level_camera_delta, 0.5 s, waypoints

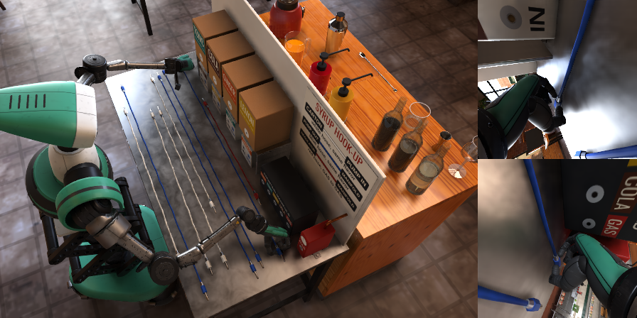R 149 1389 505, 21 67 -71, 91 13 40, 9, tips 17 29 106, 18 64 107, 6 43 74, -10 40 66, -22 39 59. L -297 1389 1498, -38 68 63, -90 -12 -41, 9, tips 18 -29 107, 18 -64 107, 6 -43 74, -10 -40 66, -21 -39 60. Base. Camera 2192, 0 83 56, 100 0 0

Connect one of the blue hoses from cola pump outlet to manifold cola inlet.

R500506501500500501492t500505500i500494502m500500500r500500500l501500499 L500508499499500502492t500494499i500505501m500500500r500501500l500501500 B500500500
